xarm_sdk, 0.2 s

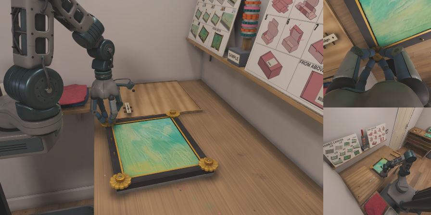R 347 42 59, 0 0 -100, -91 -41 0, 22, tips 0 -20 158, 21 0 158, 0 21 158, -22 0 157. Base. Camera 341 -844 520, 21 87 -44, 97 -23 1
arm.set_servo_cartesian([346.5, 41.6, 59.1, -179.7, 0.0, -65.7])
arm.set_gripper_position(118)
arm.move_thumb(0.0, -20.5, 158.4)
arm.move_index(21.3, 0.0, 158.1)
arm.move_middle(0.0, 20.8, 158.4)
arm.move_ring(-21.7, 0.0, 157.3)
base.move(0.0, 0.0, 0.0)

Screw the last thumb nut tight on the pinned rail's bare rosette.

arm.set_servo_cartesian([346.4, 41.6, 58.0, -180.2, -0.1, -92.2])
arm.set_gripper_position(116)
arm.move_thumb(0.0, -20.4, 157.7)
arm.move_index(21.0, 0.0, 157.7)
arm.move_middle(0.0, 20.3, 157.9)
arm.move_ring(-16.7, 0.0, 157.3)
